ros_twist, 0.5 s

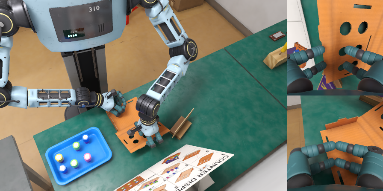R 237 112 17, 13 84 -53, 99 -16 0, 0, tips 19 -6 108, 19 7 108, -19 6 106, -19 -7 106. L 448 138 62, 19 3 -98, -97 -17 -19, 33, tips 19 24 109, 19 -25 110, -19 -25 110, -19 24 109. Base. Camera 748 -89 974, -47 27 -84, 37 92 9

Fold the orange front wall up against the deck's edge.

right_twist: {linear: {x: 0.000, y: 0.000, z: 0.000}, angular: {x: 0.00, y: 0.00, z: 0.00}}
right_gripper: {position: 0.000}
right_thumb: {thumb_x: 0.000, thumb_y: 0.000, thumb_z: 0.000}
right_index: {index_x: 0.000, index_y: 0.000, index_z: 0.000}
right_middle: {middle_x: 0.000, middle_y: 0.000, middle_z: 0.000}
right_ring: {ring_x: 0.000, ring_y: 0.000, ring_z: 0.000}
left_twist: {linear: {x: -0.017, y: -0.004, z: 0.022}, angular: {x: 0.02, y: -0.15, z: 0.00}}
left_gripper: {position: 0.018}
left_thumb: {thumb_x: 0.000, thumb_y: 0.000, thumb_z: 0.000}
left_index: {index_x: 0.000, index_y: 0.002, index_z: -0.001}
left_middle: {middle_x: 0.000, middle_y: 0.002, middle_z: -0.002}
left_ring: {ring_x: 0.000, ring_y: 0.000, ring_z: 0.000}
cmd_vel: {linear: {x: 0.000, y: 0.000}, angular: {z: 0.000}}
